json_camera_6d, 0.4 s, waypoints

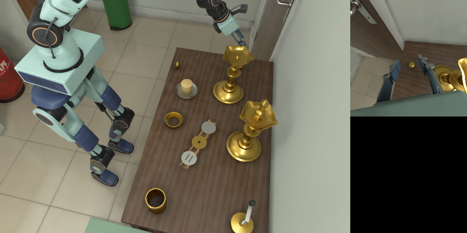R 290 -325 1109, 61 32 72, 19 83 -53, 58. Base. Camera 932, -1 -54 -84
{"arm": {"position": [0.290, -0.325, 1.109], "rotation": [0.769, -0.456, -0.447, 0.186, 0.829, -0.527], "gripper": 0.058}, "base": [0.000, 0.000, 0.000]}

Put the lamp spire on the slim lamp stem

{"arm": {"position": [0.310, -0.258, 1.224], "rotation": [0.764, -0.466, -0.446, 0.194, 0.826, -0.530], "gripper": 0.058}, "base": [0.000, 0.000, 0.000]}
